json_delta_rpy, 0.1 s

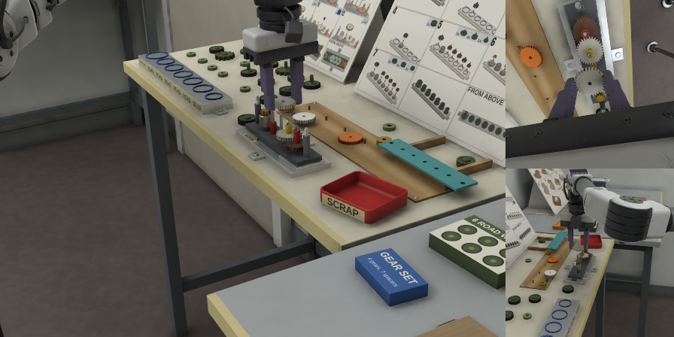R 691 57 90, 0 0 -100, -96 -28 0, 39. Camera 479 -1053 508, 13 89 -43, 98 -17 -6

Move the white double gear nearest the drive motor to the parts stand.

{"arm": {"position": {"x": 16.7, "y": 11.4, "z": -0.9}, "grip": 0.30}}
